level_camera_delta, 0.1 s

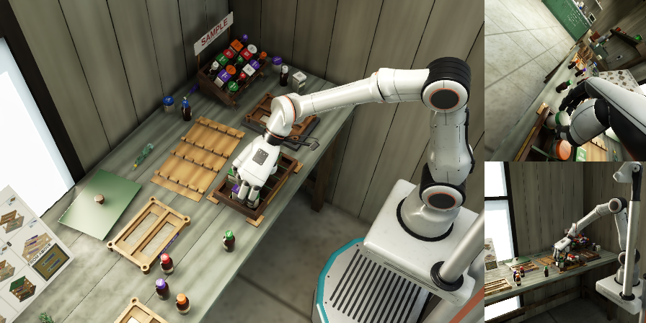R 27 1191 824, -14 98 10, -55 0 -83, 32, tips 21 40 176, 33 93 178, 9 93 178, -14 60 80, -31 60 72. Base. Camera 1288, -1 78 62, 100 1 0

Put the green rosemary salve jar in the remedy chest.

R500516500500500500485t501517496i499493498m500491497r499499500l500500500 B500500500
